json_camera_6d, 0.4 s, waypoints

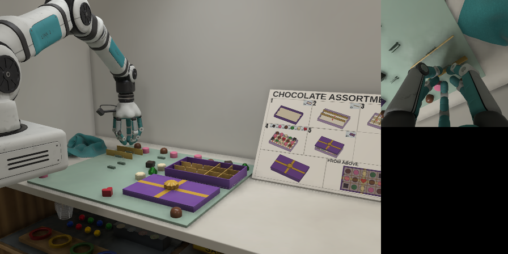R -238 50 1375, 1 98 21, 51 -19 84, 23, tips 0 -20 146, 19 -6 147, 11 16 147, -12 16 146, -19 -6 147. Base. Camera 401, -1 -98 -21
{"arm": {"position": [-0.238, 0.050, 1.375], "rotation": [-0.857, -0.099, 0.505, 0.514, -0.186, 0.837], "gripper": 0.023, "thumb": [0.000, -0.020, 0.146], "index": [0.019, -0.006, 0.147], "middle": [0.011, 0.016, 0.147], "ring": [-0.012, 0.016, 0.146], "little": [-0.019, -0.006, 0.147]}, "base": [0.000, 0.000, 0.000]}

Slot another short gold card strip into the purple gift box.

{"arm": {"position": [-0.238, 0.076, 1.381], "rotation": [-0.853, -0.100, 0.512, 0.521, -0.185, 0.833], "gripper": 0.013, "thumb": [0.000, -0.015, 0.146], "index": [0.013, -0.004, 0.147], "middle": [0.008, 0.012, 0.147], "ring": [-0.009, 0.013, 0.146], "little": [-0.012, -0.004, 0.147]}, "base": [0.000, 0.000, 0.000]}
